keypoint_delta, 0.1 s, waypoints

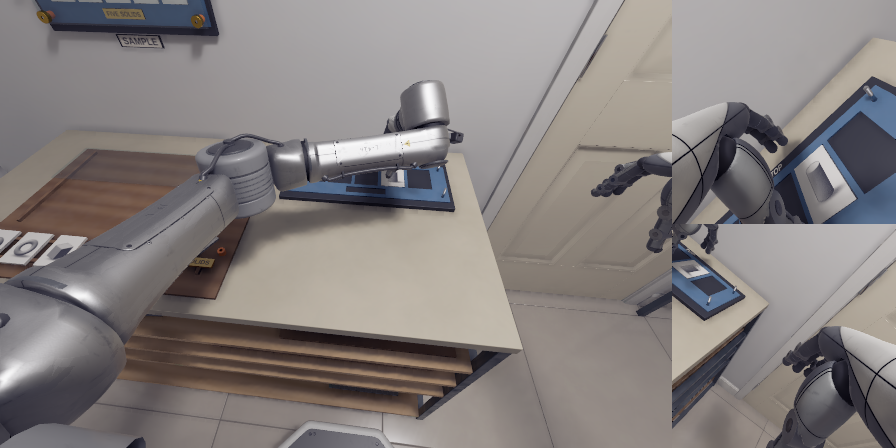R 478 350 331, 0 100 0, 2 0 100, 104, tips 9 -10 133, 25 112 135, 6 113 135, -11 113 131. L 142 445 617, -21 98 7, -12 5 -99, 89, tips 10 1 134, 26 -104 135, 7 -104 135, -11 -43 71. Base. Camera 516, 0 75 67, 100 0 0

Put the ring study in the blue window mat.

R500500500500500500501501500i500500500r500500500 L500489501501501494500501503t500500500i500500500m500500500r500500500 B500500500
